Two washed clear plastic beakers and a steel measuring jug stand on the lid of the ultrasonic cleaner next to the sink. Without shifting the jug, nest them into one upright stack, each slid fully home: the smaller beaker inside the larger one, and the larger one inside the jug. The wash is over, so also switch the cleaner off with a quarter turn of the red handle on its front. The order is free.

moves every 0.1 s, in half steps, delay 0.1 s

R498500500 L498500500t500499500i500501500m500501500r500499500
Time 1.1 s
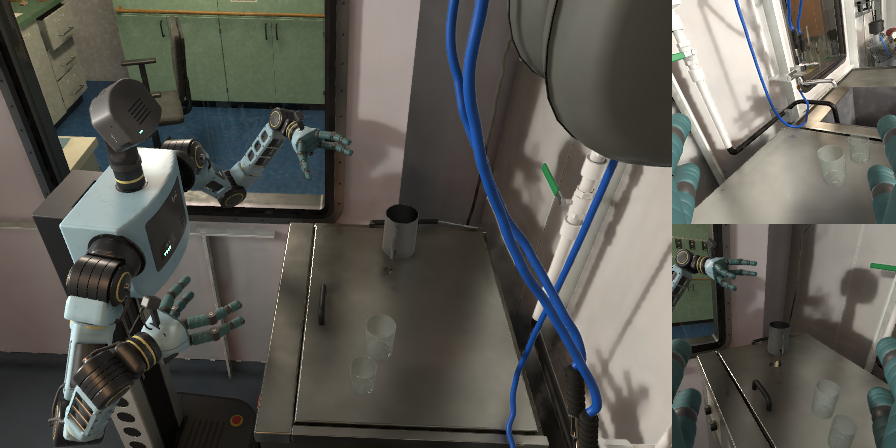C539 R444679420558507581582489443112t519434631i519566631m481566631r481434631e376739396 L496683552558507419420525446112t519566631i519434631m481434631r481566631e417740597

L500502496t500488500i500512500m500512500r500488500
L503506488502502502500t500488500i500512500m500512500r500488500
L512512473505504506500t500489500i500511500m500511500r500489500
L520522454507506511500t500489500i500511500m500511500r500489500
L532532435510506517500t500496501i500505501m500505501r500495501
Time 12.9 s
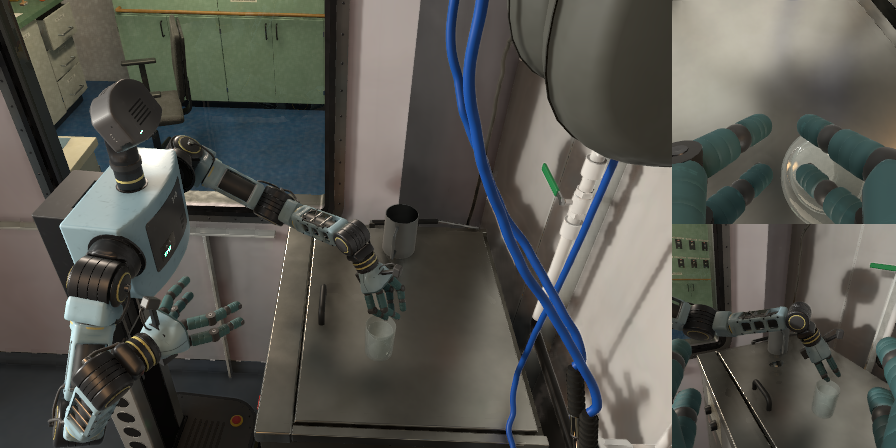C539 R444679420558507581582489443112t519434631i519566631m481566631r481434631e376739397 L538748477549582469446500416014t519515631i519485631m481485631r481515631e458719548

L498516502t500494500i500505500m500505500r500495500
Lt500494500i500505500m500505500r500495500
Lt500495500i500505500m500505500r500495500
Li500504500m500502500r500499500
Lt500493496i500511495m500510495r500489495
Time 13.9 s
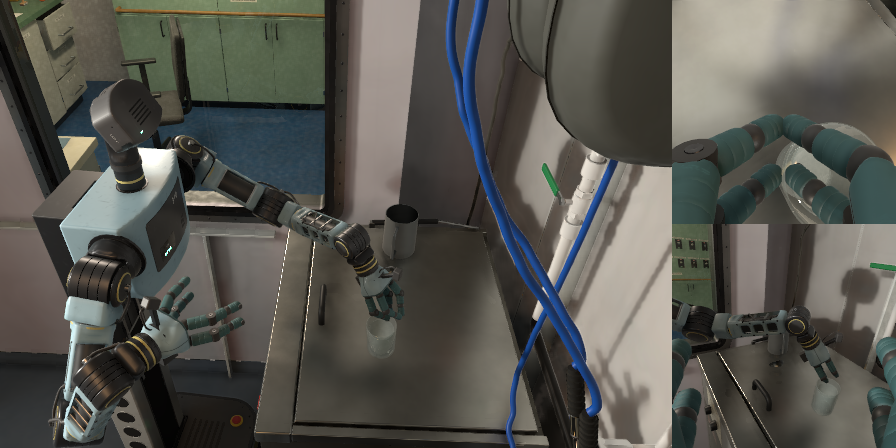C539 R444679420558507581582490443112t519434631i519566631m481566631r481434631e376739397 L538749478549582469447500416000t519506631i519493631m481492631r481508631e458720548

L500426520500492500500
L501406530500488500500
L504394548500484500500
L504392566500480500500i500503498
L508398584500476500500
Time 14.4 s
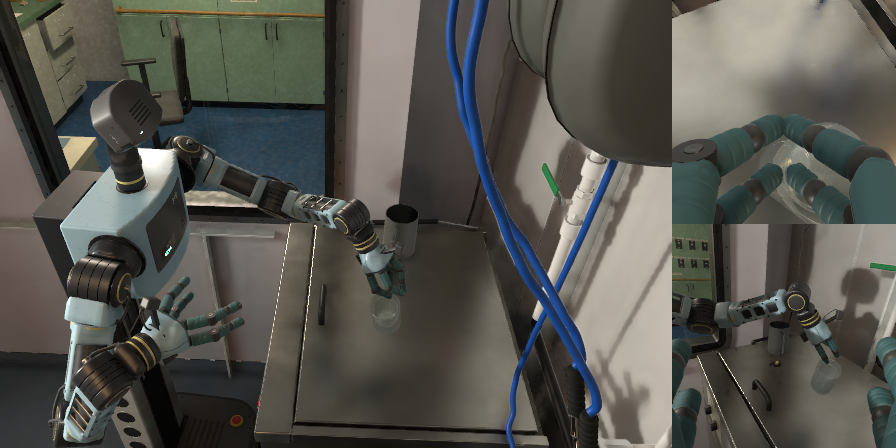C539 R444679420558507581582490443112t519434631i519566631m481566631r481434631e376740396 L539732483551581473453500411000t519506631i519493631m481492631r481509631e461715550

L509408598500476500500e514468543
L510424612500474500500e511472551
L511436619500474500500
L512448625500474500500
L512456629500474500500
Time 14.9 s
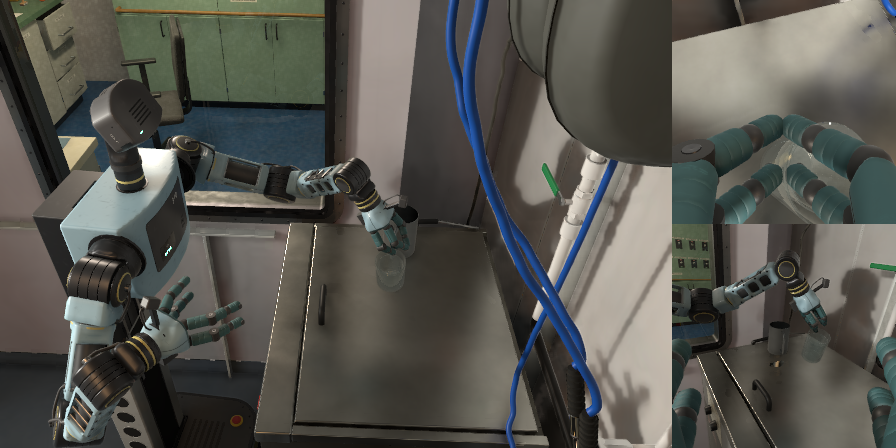C539 R444679420558507581582489443112t519434631i519566631m481566631r481434631e376739397 L541714505556581483470500405000t519506631i519493630m481492631r481509631e464709560

L512464631500474500500
L512472633500474500500
L513480635500476500500e490490563
L515486635502476500500
L512490633502476500500
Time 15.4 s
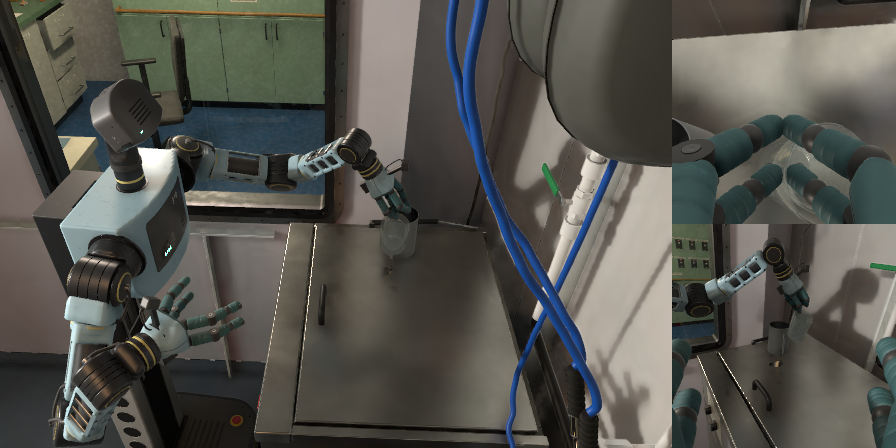C539 R444679420558507581582490443112t519434631i519566631m481566631r481434631e376739397 L544708533558581493488499401000t519506631i519493630m481492631r481509631e462708572

L512492631502476500500
L512494627500478500500
L511496619500478500500
L510498604500482500500
L506500584500484500500
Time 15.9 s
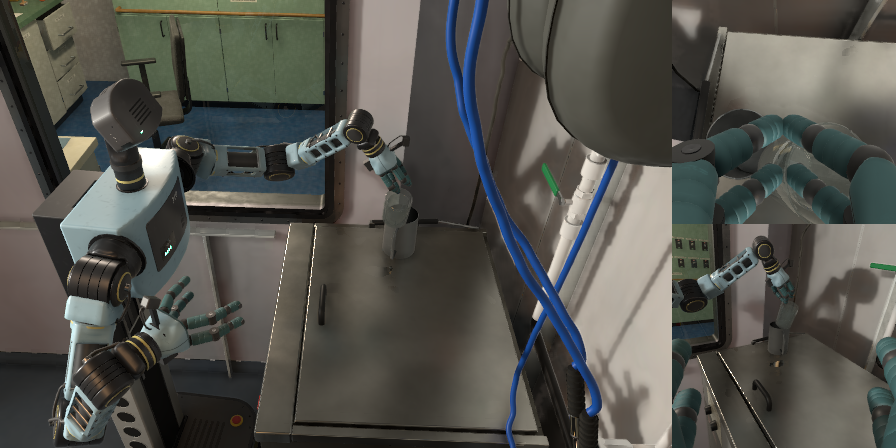C539 R444679420558507581582489443112t519434631i519566631m481566631r481434631e376739397 L548707560558581502505500400000t519506631i519493630m481492631r481509631e459706583

L504500560
L502498538502494500500
L500498520502496500500
hold
hold
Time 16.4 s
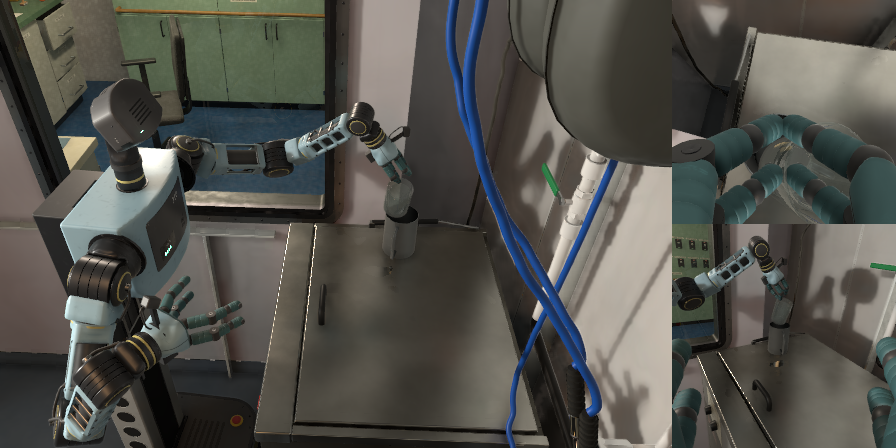C539 R444679420558507581582489443112t519434631i519566631m481566631r481434631e376739397 L549707571558581506511500401000t519506631i519493630m481492631r481509631e457706587

hold
L496498500
hold
L500500504
L509504509
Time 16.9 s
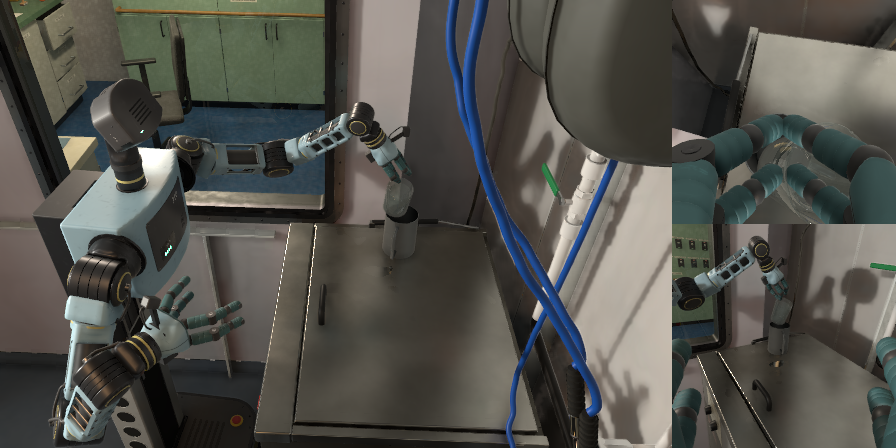C539 R444679420558507581582489443112t519434631i519566631m481566631r481434631e376739397 L549707571558581507511500401000t519506631i519493630m481492631r481509631e457706587

L522510518
L535518527
L535532527
L522546520498500498500
L507560515e487524511
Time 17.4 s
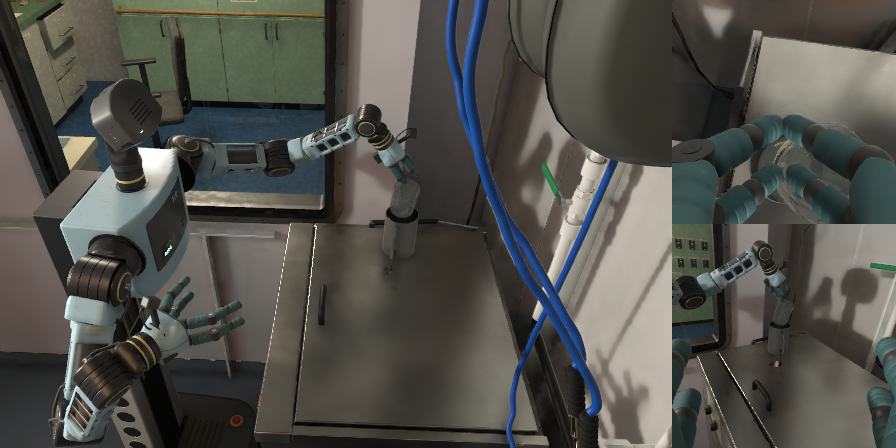C539 R444679420558507581582489443112t519434631i519566631m481566631r481434631e376739397 L555711575557582507511500401000t519506631i519493630m481492631r481509631e458704586

L498568518e482530518
L494572521e478530520
L492570523
L492568519502500500500
L493566515506500501500
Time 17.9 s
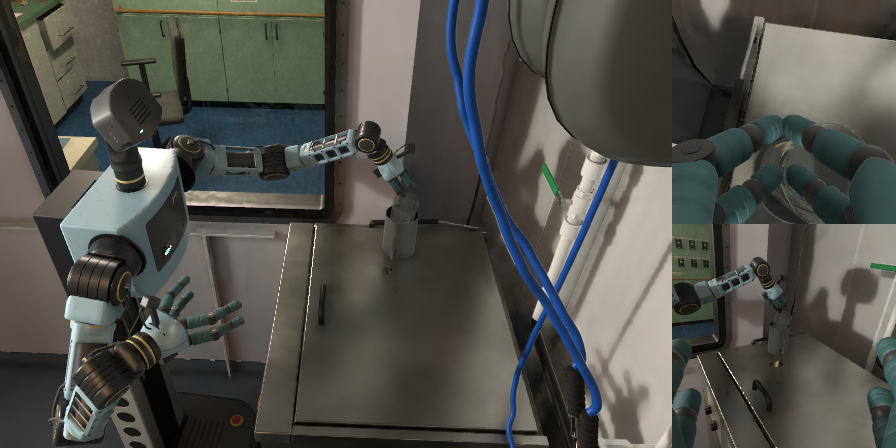C539 R444679420558507581582489443112t519434631i519566631m481566631r481434631e376739397 L555726579558581506511499401000t519506631i519493630m481492631r481509631e454710589

R498500500 L497560506512500501500
L496552498518500502500
L498542496520500502500
L498532496516500502500
L498520498510500501500t500499499i500503499r500496498
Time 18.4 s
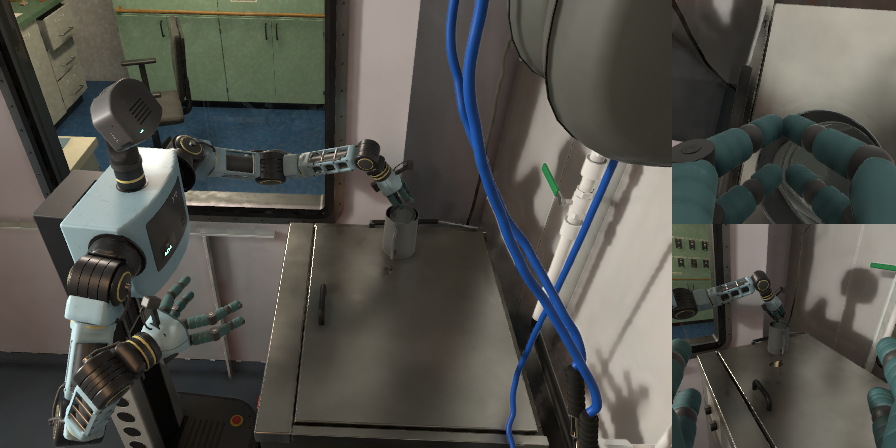C539 R444679420558507581582489443112t519434631i519566631m481566631r481434631e376739397 L555738580557581515511510401000t519506631i519493630m481492631r481508631e452715589

Lt500502500i500499500m500501499r500499499
L496504500502500500500t500505500i500496500m500498500r500502500
L496500500t500506501i500495501m500497501r500503501
Li500497501
Lt500502500m500498500r500501500
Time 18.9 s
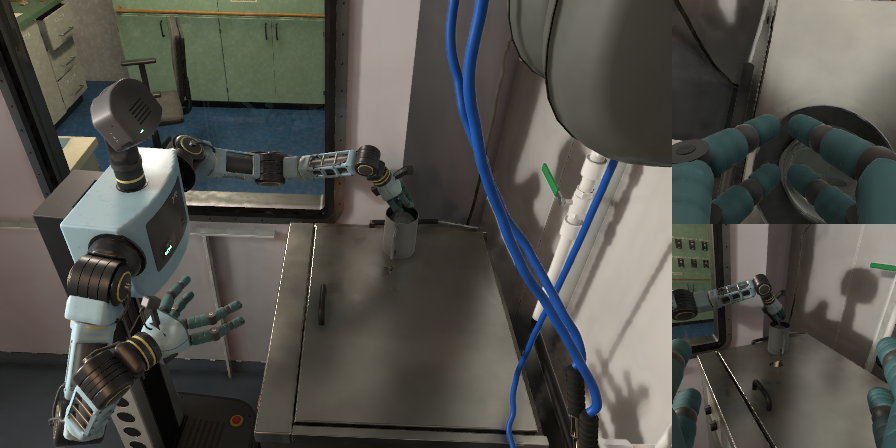C539 R444679420558507581582489443112t519434631i519566631m481566631r481434631e376739397 L555740580557581517511513402006t519511631i519489631m481490631r481510631e452716589

Lt500499500
Lt500499500
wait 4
L498498498
hold
hold
hold
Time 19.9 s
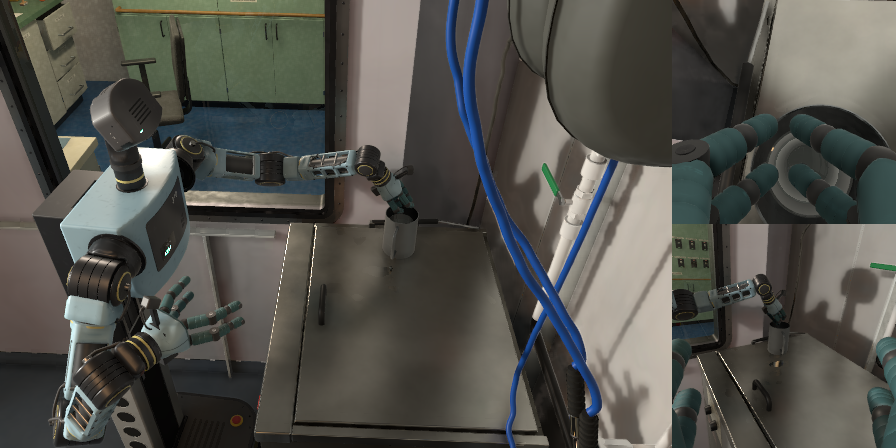C539 R444679420558507581582489443112t519434631i519566631m481566631r481434631e376739397 L555740579556581517511513402007t519511631i519488631m481489631r481511631e452716589

L498492500
L496480500t500506500i500495500m500494500r500506500
L494460501t500514500i500486500m500486500r500515500
L486440501t500513500
L470424499r500509500
L451418496
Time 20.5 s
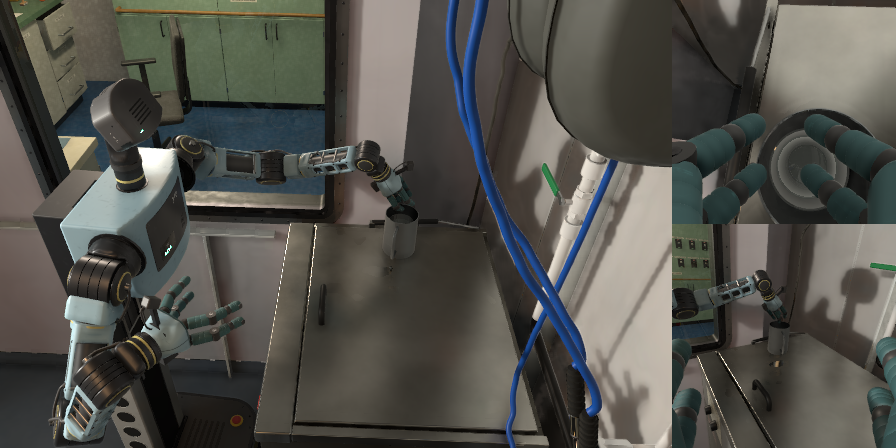C539 R444679420558507581582489443112t519434631i519566631m481566631r481434631e376739397 L554735579557581517511513402028t519522631i519478631m481479631r481522631e453714589

L441424495
L443434495e488488527
L455452496
L472468497
L484484498
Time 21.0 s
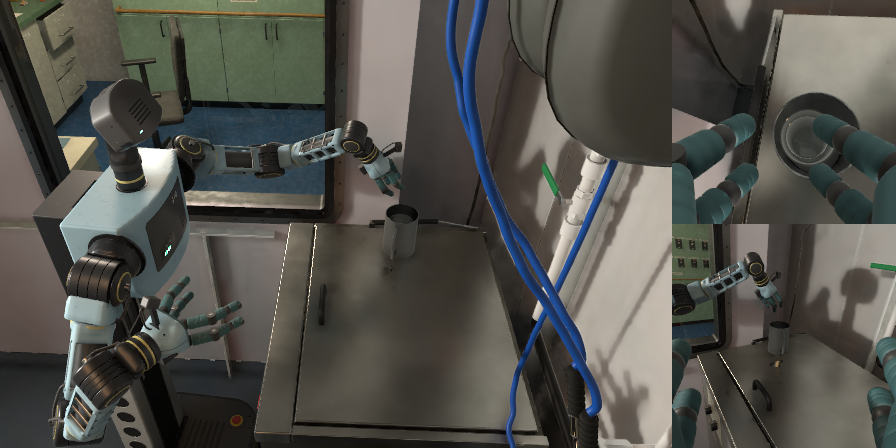C539 R444679420558507581582489443112t519434631i519566631m481566631r481434631e376740397 L544720579557580517511513402035t519525631i519474631m481475631r481525631e450712594

hold
hold
hold
R504500502502502500500t500506500i500494500m500494500r500506500
R516504502506502503500t500512500i500488500m500488500r500512500
R537508505513504507500t500511500i500489500m500489500r500511500
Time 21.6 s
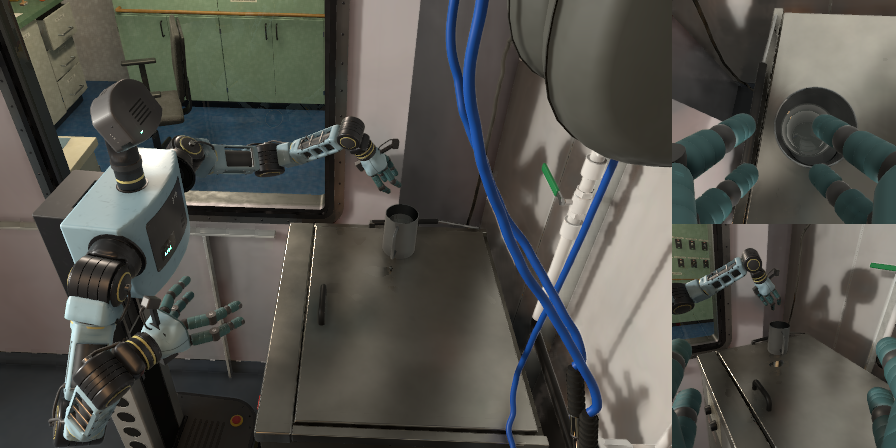C539 R444679420558507581581490443112t519436631i519565631m481565631r481435631e376740397 L542718578556581517511513402035t519525631i519474631m481475631r481525631e450712595

R557514507519508510500t500511499i500489499m500489499r500511499
R578524513525514512500t500511500i500489500m500489500r500511500
R594536519530520515500t500511500i500489500m500489500r500511500
R603548529532524519500t500512500i500488500m500488500r500512500
R606560534530530521500t500512500i500489500m500489500r500511500
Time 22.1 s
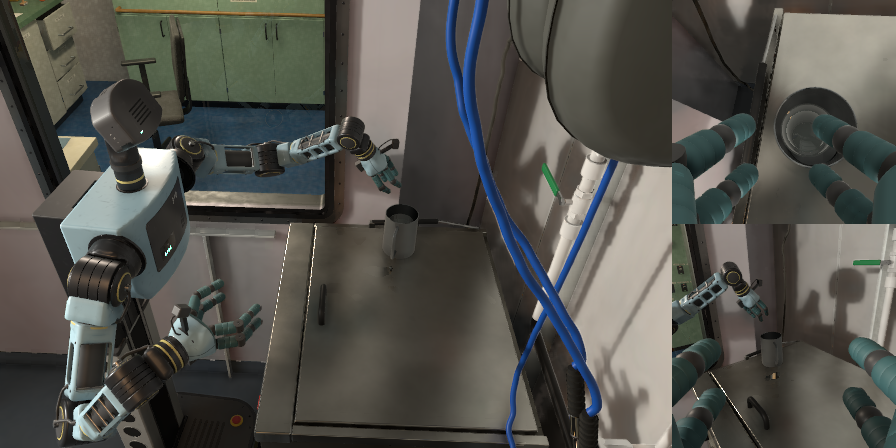C539 R457683422563500578578504437076t519455631i519547631m481547631r481453631e377741398 L542718578556581517511513402035t519525631i519474631m481475631r481525631e450712595

R598572539528534519500t500512500i500489500m500489500r500511500
R588580542524536520500t500512500i500488500m500488500r500512500
R575588547524538518500t500505500i500488500m500488500r500512500
R561594551522540516500t500505500i500495500m500495500r500505500
R543600554521542512500t500501500
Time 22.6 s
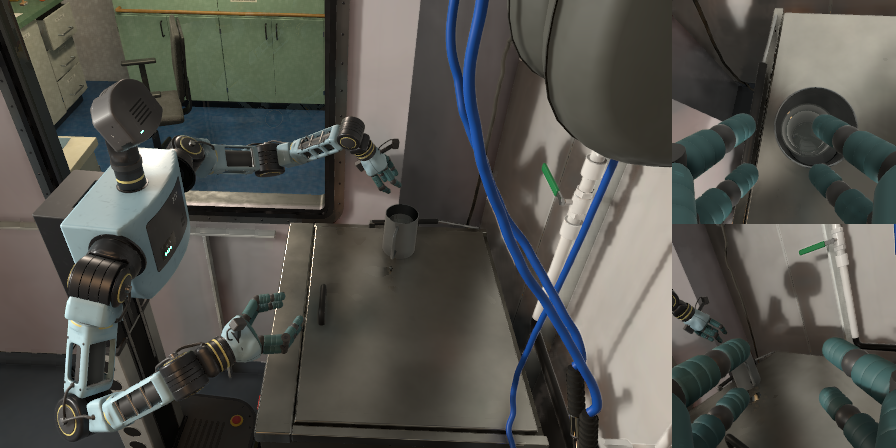C539 R479698430579496561559529425042t519472631i519530631m481530631r481470631e374745405 L542718578556581517511513402035t519525631i519474631m481475631r481525631e450712595

R525600556523542508500t500507499i500492498m500492498r500508498
R503600558524540504500t500501500i500498500m500498500r500502500
R483596560526538502500t500505499i500491498m500491498r500509498
R461590558530534497500t500498500i500501500m500501500r500499500
R443580554533532493500
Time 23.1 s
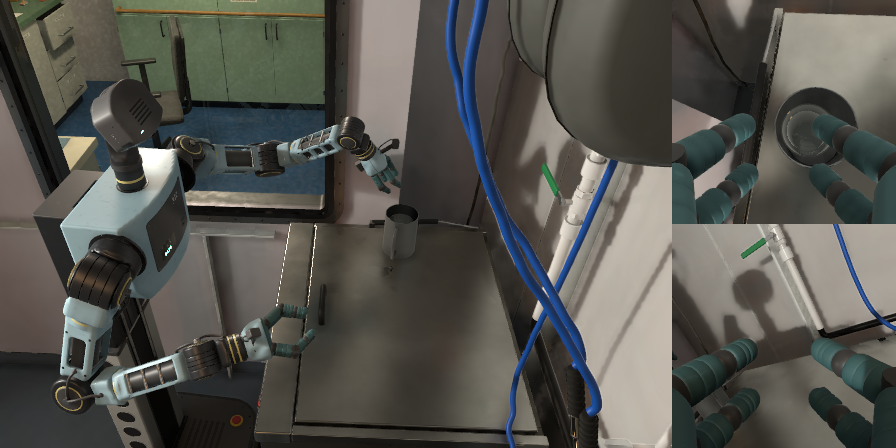C539 R485720441594492534534546418032t519476631i519524631m481524631r481476631e361750427 L542718578556581517511513402035t519525631i519474631m481475631r481525631e450712595

R426574543535528491500e426434398
R413572532539524492500e460428351
R402568523541518490500e483434365
R397560520543512488500e490450417
R393556518545508486500
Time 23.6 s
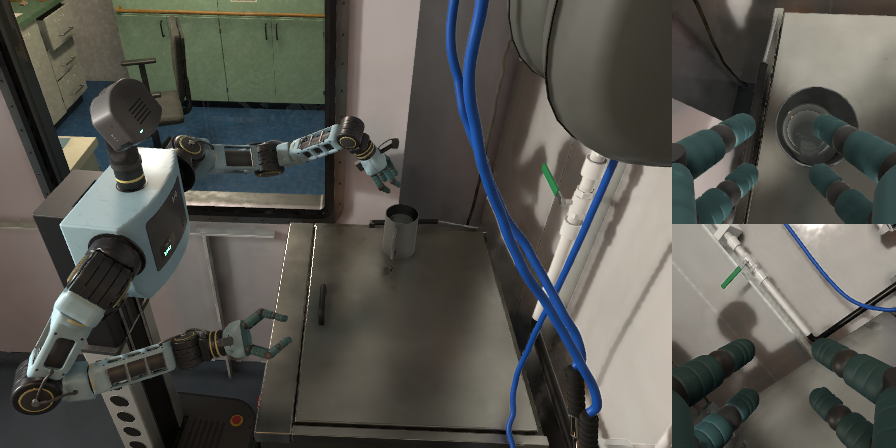C539 R470736451598481511521566427034t519475631i519525631m481525631r481475631e347738414 L542718578556581517511513402035t519525631i519474631m481475631r481525631e450711595

R391556518545504486500
R391564514545500490500
R394574510545496492500
R404586507544492496500
R416596508542490500500
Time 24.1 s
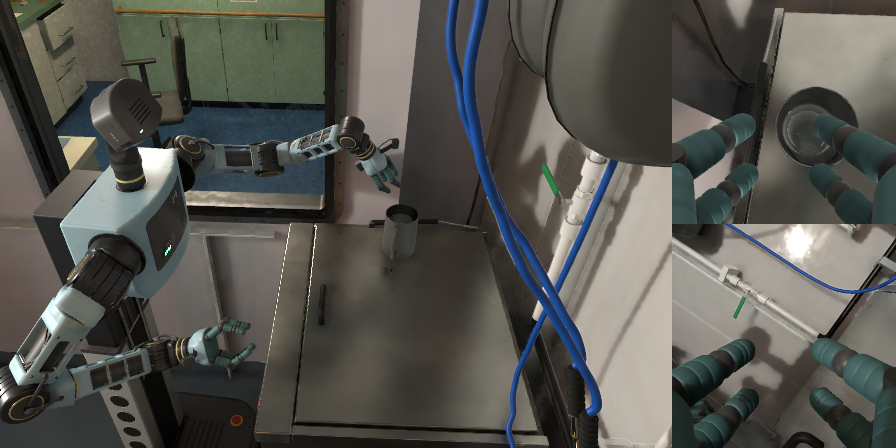C539 R447749454596472500524584452035t519475631i519525631m481525631r481475631e344731406 L542718579556581517511513402035t519525631i519474631m481475631r481525631e450711595

R432608508539490504500
R449616509535490509500
R467624509531492511500
R483628508528492516500
R500630504524494518500
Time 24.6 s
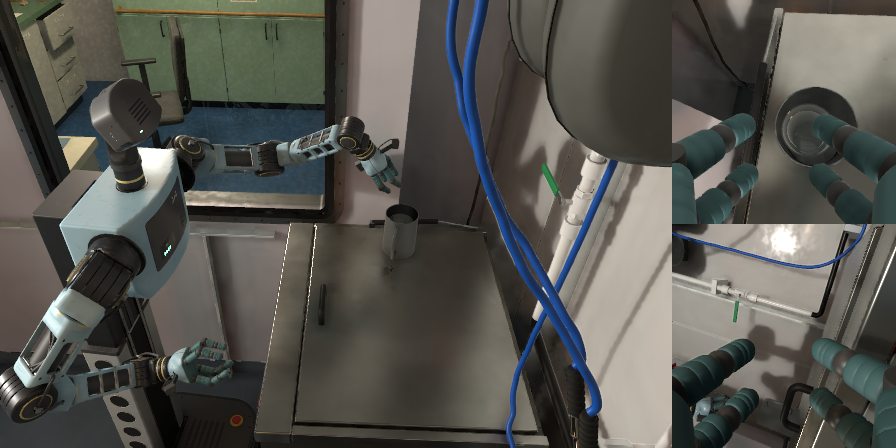C539 R432772456597476499524595478035t519475631i519525631m481525631r481475631e346735410 L542718578556581517511513402035t519525631i519474631m481475631r481525631e450711595

R516630501520496522500
R528626499516500523500
R536620499516502525500
R538604498514502523500
R534586497512502521500
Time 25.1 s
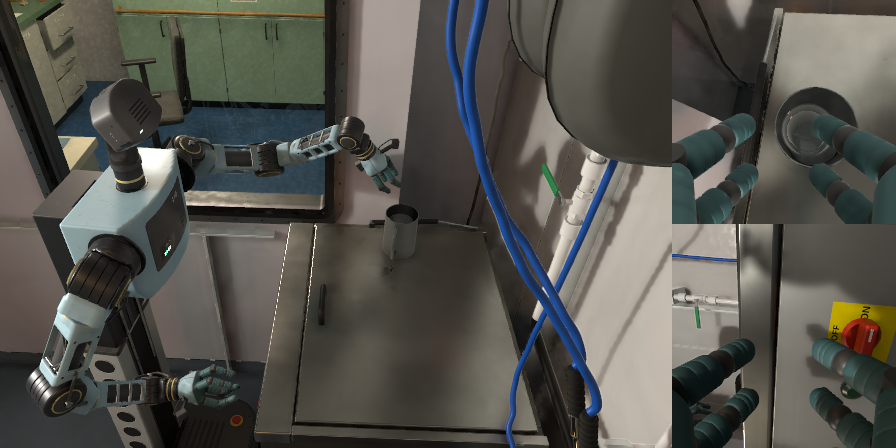C539 R436800457599489498511599494035t519475631i519525631m481525631r481475631e355745420 L542718578556581517511513402035t519525631i519474631m481475631r481525631e450711595

R526562496507502515500
R516542497505502512500
R508522497
hold
hold
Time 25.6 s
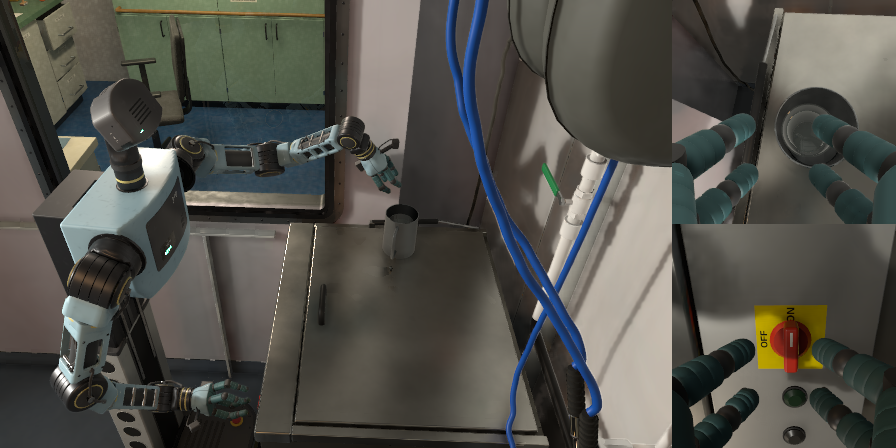C539 R441814456600499497501600500035t519475631i519525631m481525631r481475631e362750425 L542718578556581517511513402035t519525631i519474631m481475631r481525631e450711595

hold
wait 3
R496500498
hold
hold
hold
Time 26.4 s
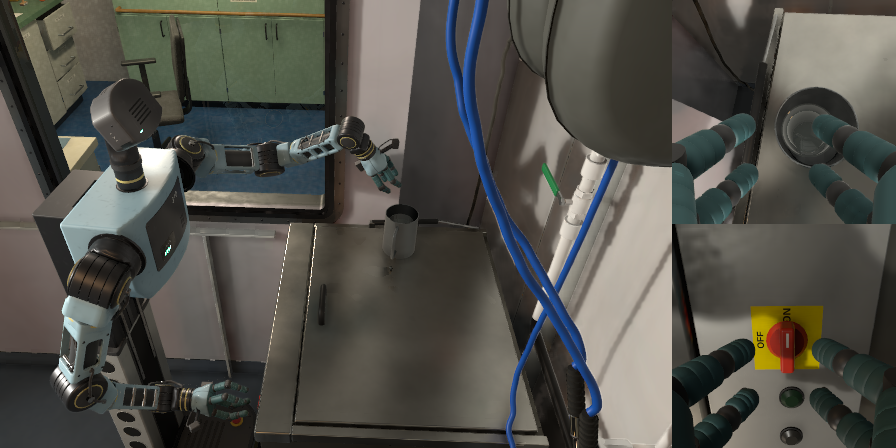C539 R441814456600500497500600500035t519475631i519525631m481525631r481475631e362750425 L542718578556581517511513402035t519525631i519474631m481475631r481525631e450711595

R506500499
R514500499t500504500i500496500m500496500r500504500
R526500498
R534502497t500504500i500496500m500496500r500504500
R540502496500502500500t500504500i500496500m500496500r500504500
R542502498t500504500i500496500m500496500r500504500
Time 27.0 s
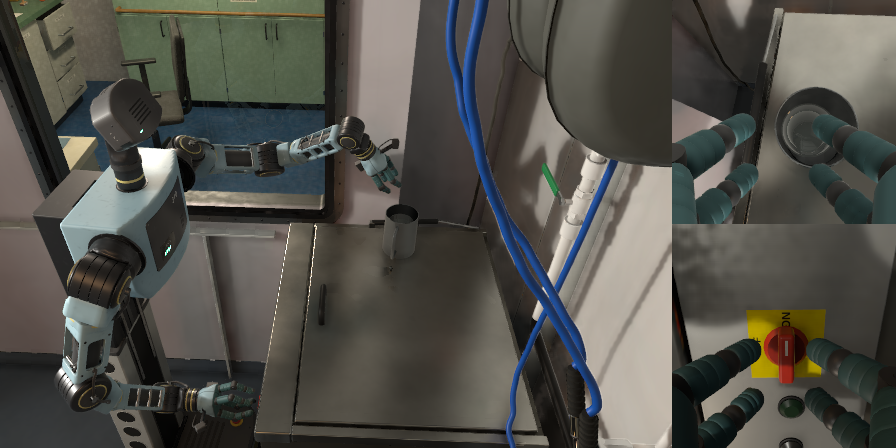C539 R446814456600500497500600500027t519479631i519521631m481521631r481479631e364751425 L542718578556581517511513402035t519525631i519474631m481475631r481525631e450711595

R534502499t500504500i500496500m500496500r500504500
R526500500t500504500i500496500m500496500r500504500
Rt500504500i500496500m500496500r500504500
Rt500504500i500496500m500496500r500504500
Rt500504500i500496500m500496500r500504500
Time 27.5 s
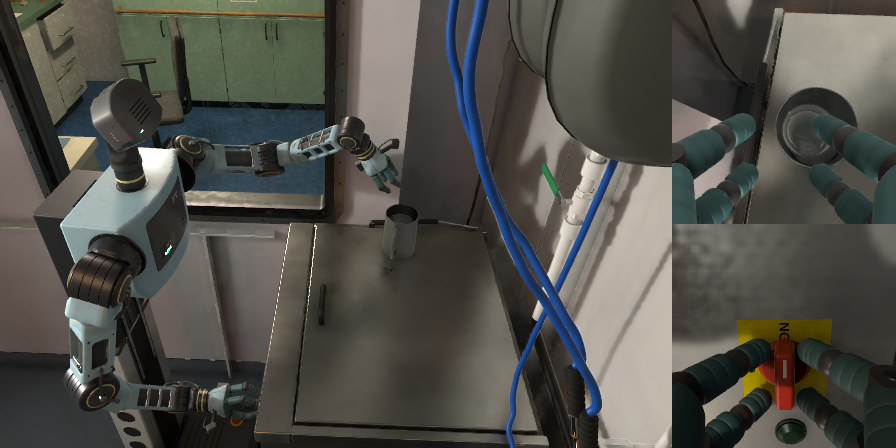C539 R452815456600500496500600500015t519485631i519516631m481516631r481484631e368752426 L542718578556581517511513402035t519525631i519474631m481475631r481525631e450711595

R498500498498500500500t500504500i500496500m500496500r500504500
R498500498488500501500t500504500i500501500m500501500r500504500
R500500498472500501500t500501500i500499500m500499500r500499500
R500500500446500501500t500510495i500483493m500484493r500516493
R500500500422500503500t500520489i500467481m500469482r500531481e489500513
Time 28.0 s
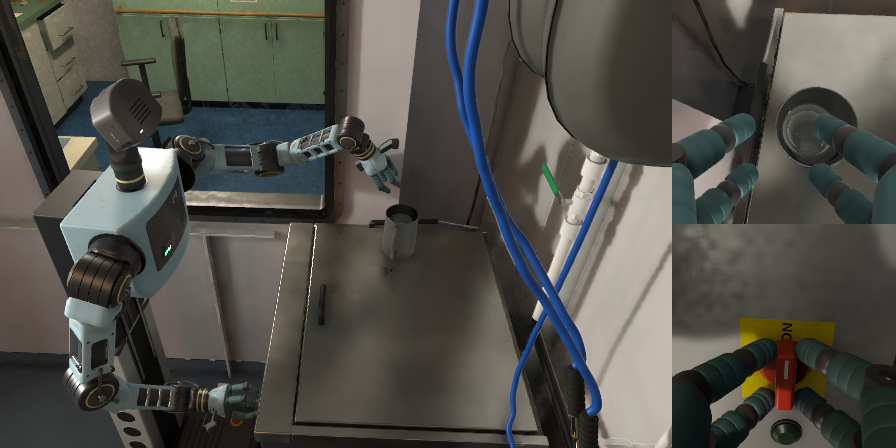C539 R452815456600500496500600494010t519489631i519515631m481514631r481487631e367752426 L542718578556581517511513402035t519525631i519474631m481475631r481525631e450711595

R498500498398500503500t500526483i500458469m500462472r500540470
R498500498384500505500i500460470
R498500498374500504500
R496500498372500506500
R496500498378500505500
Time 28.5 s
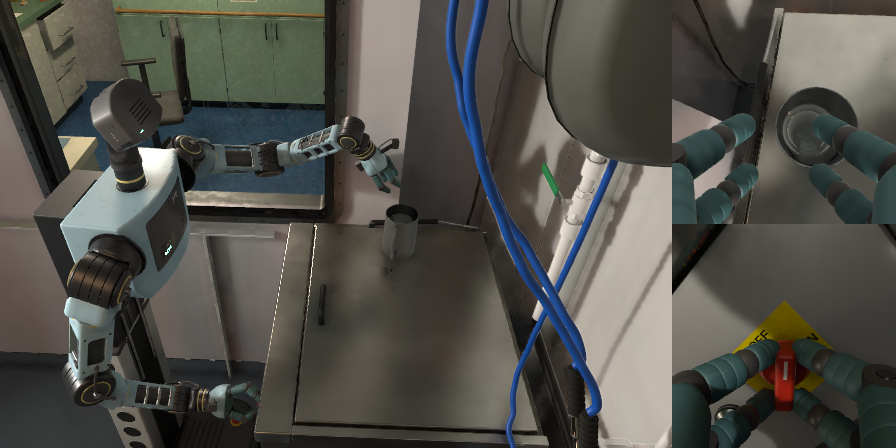C539 R453815456600500496497563422006t519491630i519512630m481510630r481489630e365752429 L542718579556581517511513402035t519525631i519474631m481475631r481525631e450712595

R498500498390500504500e486498521 L498498498
R496500498412500502500
R496500498436500502500t500519489i500468480m500471481r500531480
R498500498464500501500t500507497i500488495m500489495r500512495
Rt500499500i500501500m500501500r500499500
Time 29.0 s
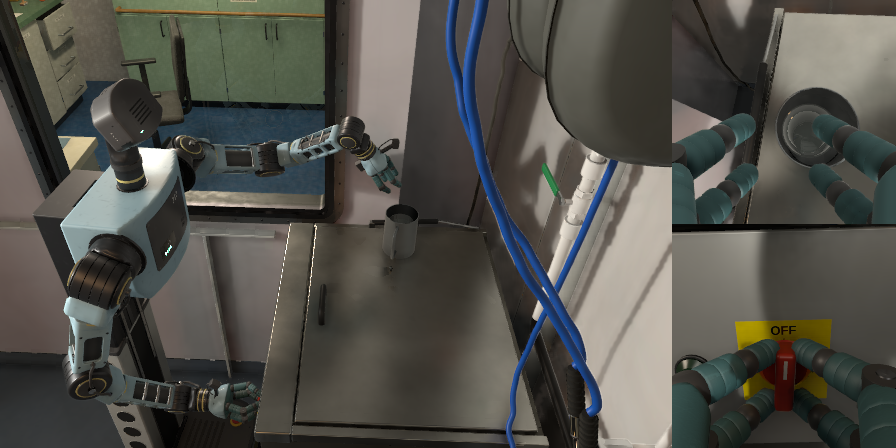C539 R453815456600500496496498400006t519490630i519512630m481511630r481489630e363752433 L542718579556581517511513402035t519525631i519474631m481475631r481525631e450712595

Rt500497500i500503500m500503500r500497500
Rt500497500i500504500m500504500r500497500
R498500498
Ri500501500m500501500
hold
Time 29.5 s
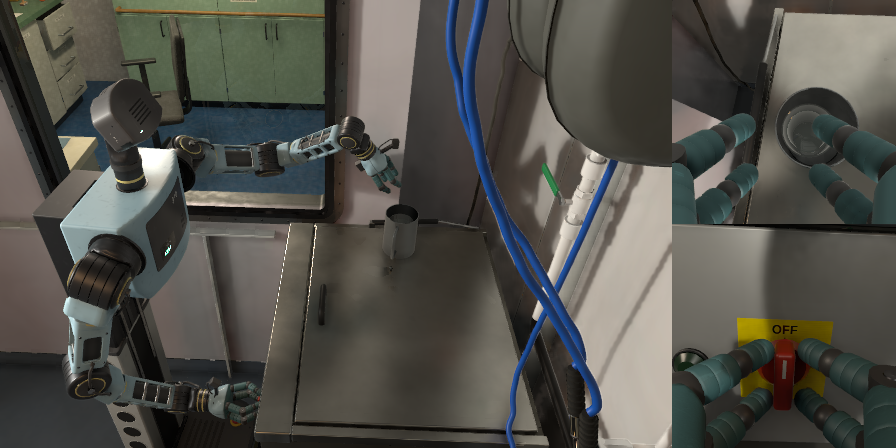C539 R452815456600500496496495400015t519486630i519517631m481515630r481484631e362751433 L542718578556581517511513402035t519525631i519474631m481475631r481525631e450712595

R496498498t500494500i500505500m500505500r500495500
R490498499t500484501i500514500m500515501r500485500
R482498500t500485501m500515501
R464500501
R450500501t500495500r500495500
R438500502t500498500i500502500
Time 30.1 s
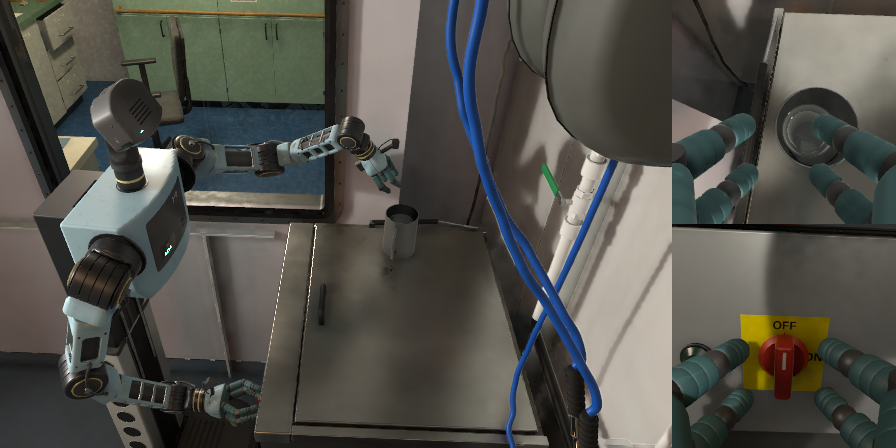C539 R450815456600500496496495400042t519471631i519529631m481528631r481471631e361751433 L542718579556581517511513402035t519525631i519474631m481475631r481525631e450712595

R436498500
R448498501m500501500
R464500499
R480500500
hold
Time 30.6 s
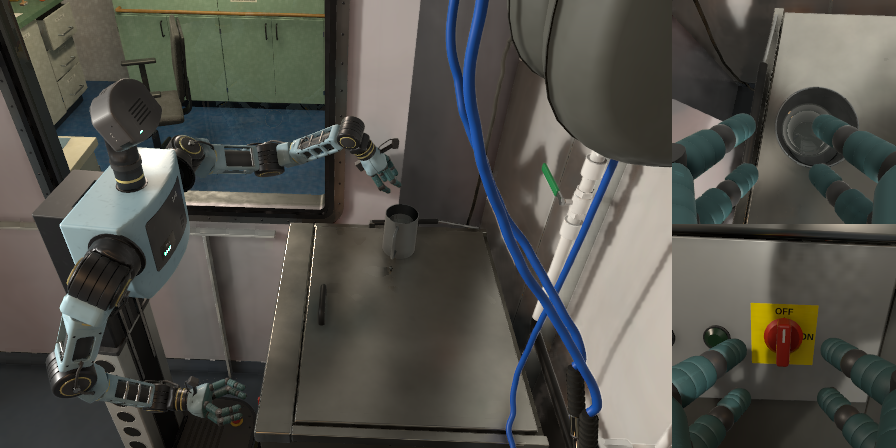C539 R438815456600500496496495400045t519469631i519531631m481531631r481469631e355748432 L542718579556581517511513402035t519525631i519474631m481475631r481525631e450712595

hold
hold
hold
hold
hold
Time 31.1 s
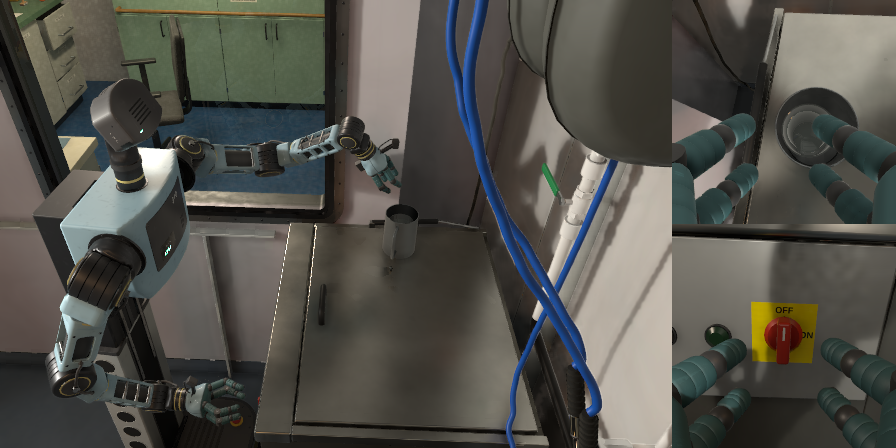C539 R437815456600500496496495400045t519469631i519531631m481531631r481469631e355748432 L542718579556581517511513402035t519525631i519474631m481475631r481525631e450712595

hold
hold
hold
hold
hold
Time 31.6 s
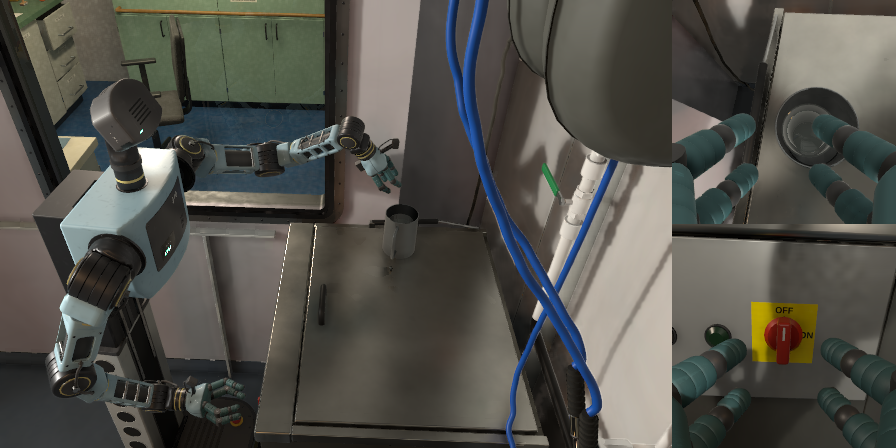C539 R437815456600500496496495400045t519469631i519531631m481531631r481469631e355748432 L542718579556581517511513402035t519525631i519474631m481475631r481525631e450712595

done
